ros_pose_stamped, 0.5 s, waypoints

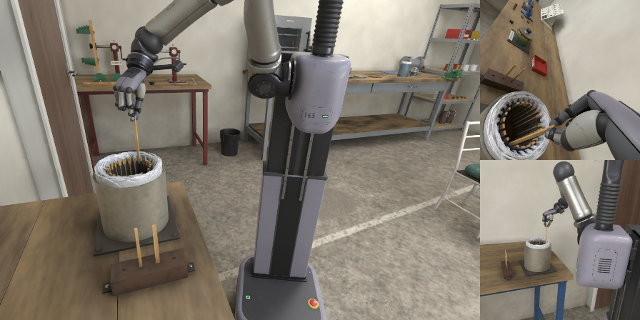R 291 -481 289, 9 -3 -100, 97 -21 9, 0, tips 13 31 104, 14 44 106, 6 37 62, -8 33 52. Base. Camera 925 -188 498, -90 -4 -43, -7 100 6
pose: {position: {x: 0.2911, y: -0.4814, z: 0.2891}, orientation: {x: 0.779, y: 0.626, z: 0.024, w: 0.038}}
gripper: {position: 0.0000}
thumb: {thumb_x: 0.0126, thumb_y: 0.0312, thumb_z: 0.1044}
index: {index_x: 0.0142, index_y: 0.0445, index_z: 0.1057}
middle: {middle_x: 0.0055, middle_y: 0.0368, middle_z: 0.0622}
ring: {ring_x: -0.0082, ring_y: 0.0334, ring_z: 0.0524}
base: {forward: 0.0000, left: 0.0000, turn_left: 0.000}

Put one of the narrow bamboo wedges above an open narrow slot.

pose: {position: {x: 0.2913, y: -0.4812, z: 0.2477}, orientation: {x: 0.779, y: 0.626, z: 0.024, w: 0.038}}
thumb: {thumb_x: 0.0134, thumb_y: 0.0342, thumb_z: 0.1036}
index: {index_x: 0.0146, index_y: 0.0411, index_z: 0.1049}
middle: {middle_x: 0.0055, middle_y: 0.0367, middle_z: 0.0615}
ring: {ring_x: -0.0082, ring_y: 0.0334, ring_z: 0.0531}
base: {forward: 0.0001, left: 0.0000, turn_left: 0.000}
